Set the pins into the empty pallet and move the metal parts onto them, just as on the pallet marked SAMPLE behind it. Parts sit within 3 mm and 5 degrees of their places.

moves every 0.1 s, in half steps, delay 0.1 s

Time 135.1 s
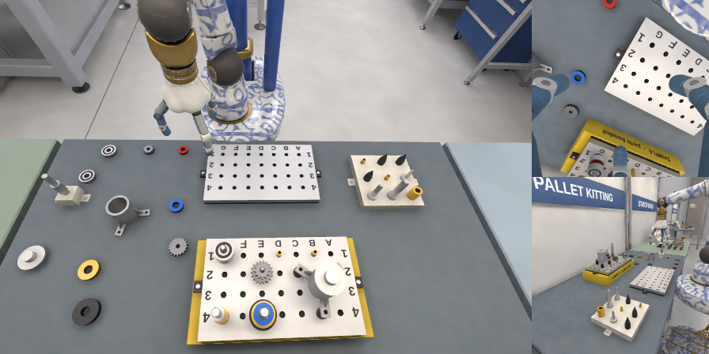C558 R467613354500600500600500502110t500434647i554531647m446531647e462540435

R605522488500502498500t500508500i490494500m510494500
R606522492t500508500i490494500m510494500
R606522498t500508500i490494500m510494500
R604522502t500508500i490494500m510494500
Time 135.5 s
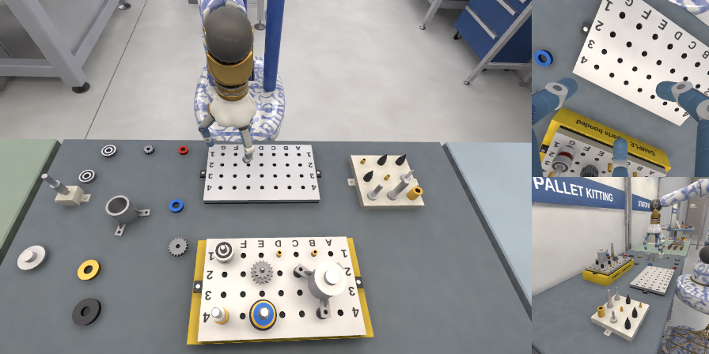C558 R489618351500600500600500501086t500444647i542524647m458524647e470540428

R604522504t500509500i489494500m511494500
R606522504t500510500i489494500m511494500
R606522504500500500500t500512500i489494500m511494500
R604522504t500512500i495497500m505497500
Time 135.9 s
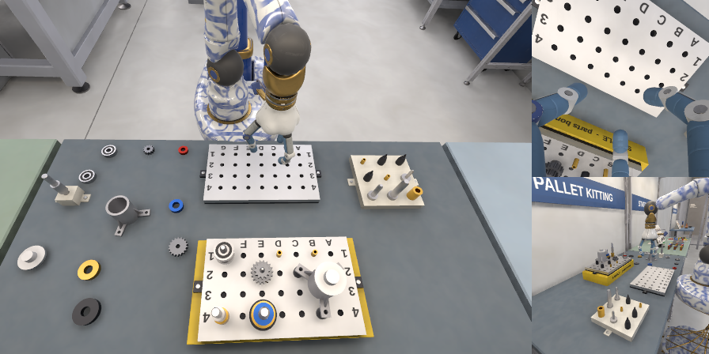C558 R512623352500600500600500501060t500455647i529517647m471517647e478540423

R606524504t500512500i495497500m505497500
R606524504t500513500
R604522504498502498500t500506498i490494496m510494496e565518480
R604522504t500502500i499499500m501499500e569522484
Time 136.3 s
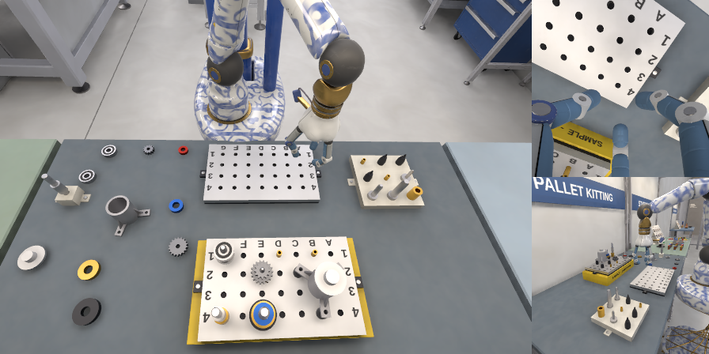C558 R536628353499600500600501501039t500470647i523513647m478513647e491543416

R606522504t500503499i498499499m502498499
R606524504t500511497i490494496m510494496
R604526504t500501501i503502501m497502501
R602528504t500499501
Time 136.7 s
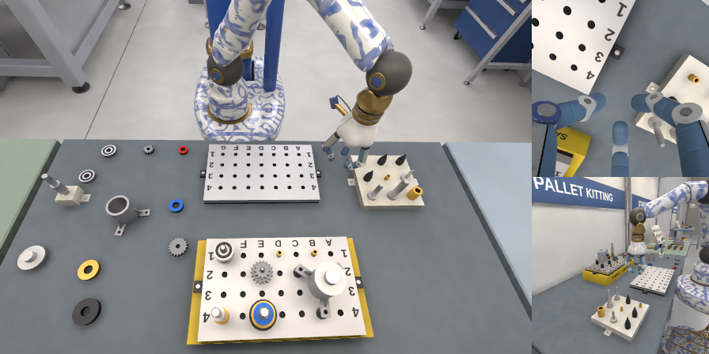C558 R558633354499600500600501500026t500476645i517510645m483509645e507548412

R596534502t500496502
R584538501
R556536501
R528530500
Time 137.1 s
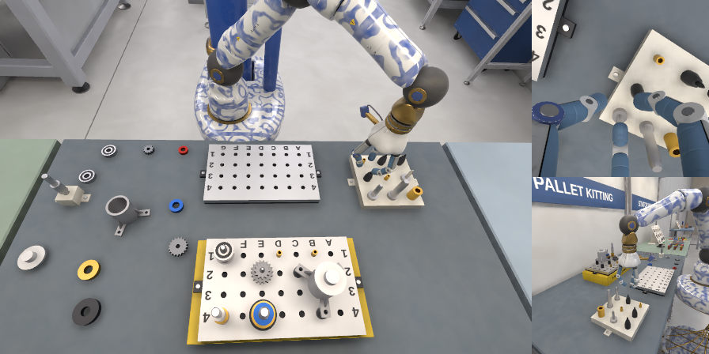C558 R579640355499600500600501500033t500475647i521512647m479512647e521558407

R510518499
R502506500500500498500
hold
hold
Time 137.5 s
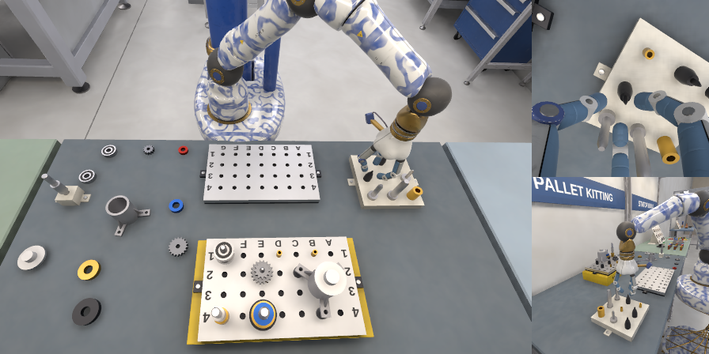C558 R583645355500600500600500500034t500475647i522513647m478513647e524561406

hold
R506512502
R510528505
R506544504
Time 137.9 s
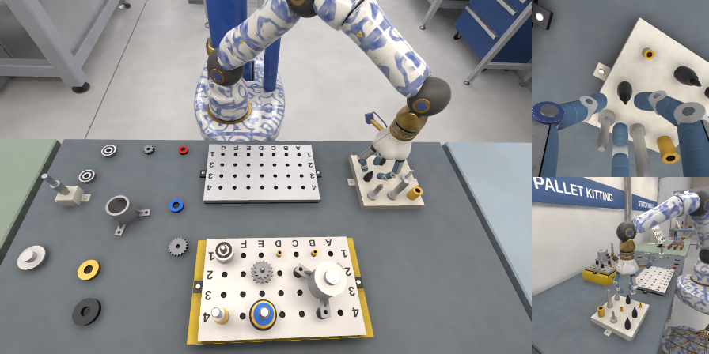C558 R583646355500600500600500500034t500475647i522513647m478513647e524561406

R500550502e516514499
R498542500e514512499
R500526500e508508500
R498512500
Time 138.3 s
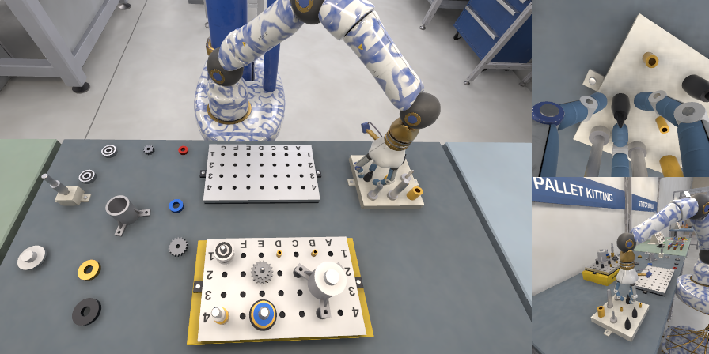C558 R584655356500600500600500500034t500475647i522513647m478513647e527564406

R500504500
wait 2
Rt500503500i497498500m503498500
Rt500505500i495497500m505497500
Rt500505500
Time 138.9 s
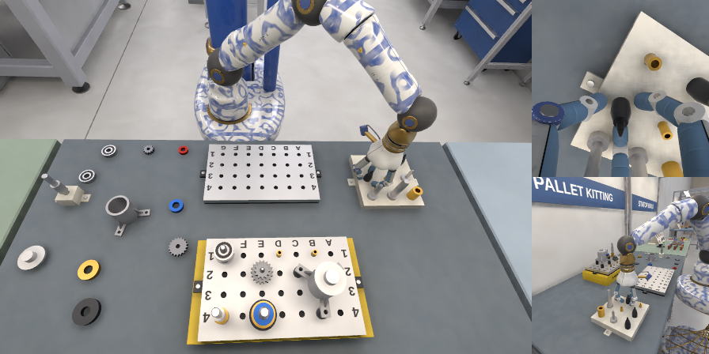C558 R584657356500600500600500500033t500476647i522512647m478512647e528564405

Rt500505500i495497500m505497500
Rt500505500i495497500m505497500
Rt500505500i495497500m505497500
Rt500500499i499500500m505497500
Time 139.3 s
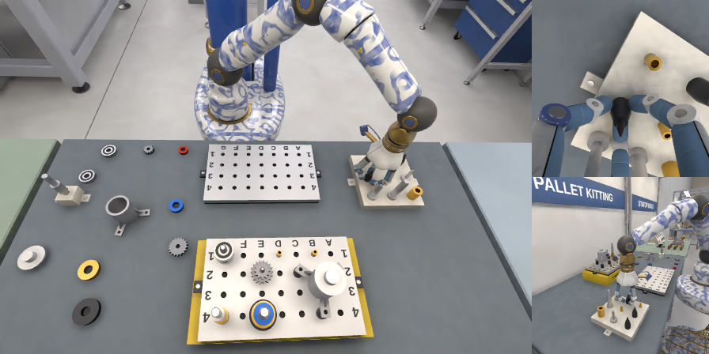C558 R584657356500600500600500500020t500482647i516509647m484509647e528564405

Rt500504498i494496497m506497497
Rt500511495i486491492m513492492
Rt500514494i483490490m515491490
R500496500
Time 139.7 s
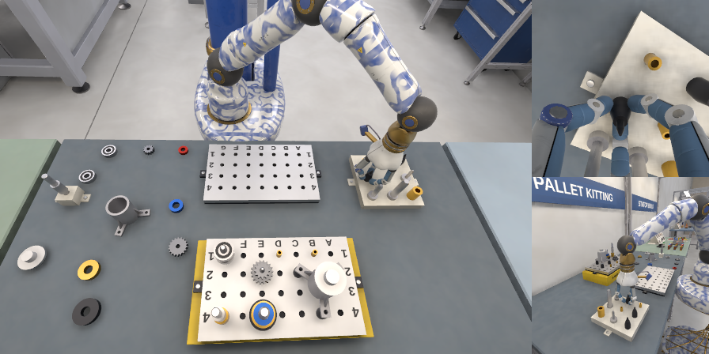C558 R584657356500600500600500500017t500483646i515508647m487508647e528564405

R500486500t500512494
R498474500m514492492
R496462500
R490456503t500513494i483490490m515492491
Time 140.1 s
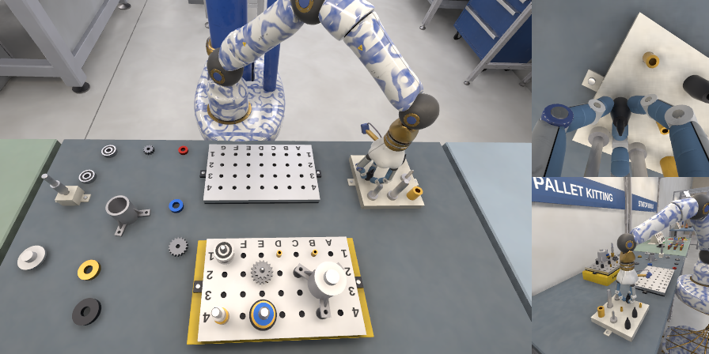C558 R584654356500600500600500500016t500484646i515509647m487507646e527563406

R466458508t500514493i481488488m517491489
R439464514t500516492i479487487m519489488
R417474519i478486486m520489487
R405484522500502502500t500517491
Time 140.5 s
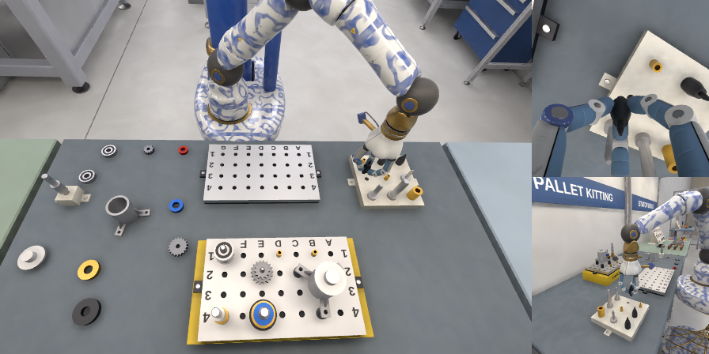C558 R577646357500600500600500500016t500484646i514508647m487507646e520557409

R401492524502504502500
R399498524502504502500
R399504524500504502500
R403508524
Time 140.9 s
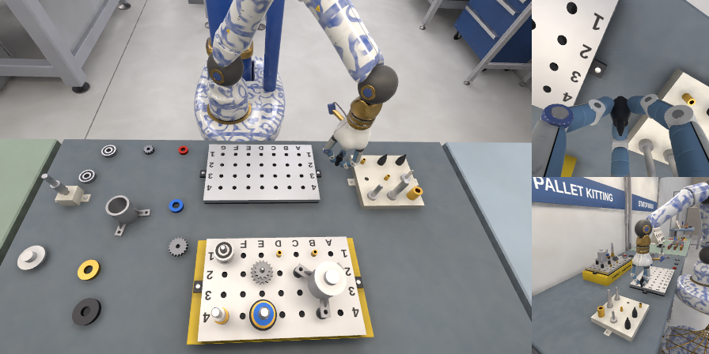C558 R556644362501600500600499498016t500484646i514508647m487507646e504547414

R411514521500502502500
R425520517
R453524511502502502500
R476524505
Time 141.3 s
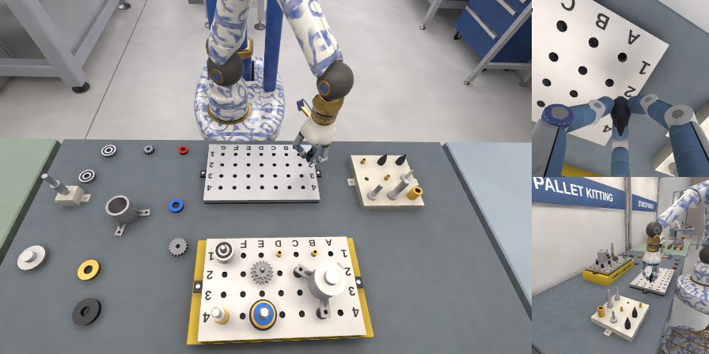C558 R537647366501600499600499497016t500484646i514508647m487507646e491542419

R492514502
hold
R500500500
hold
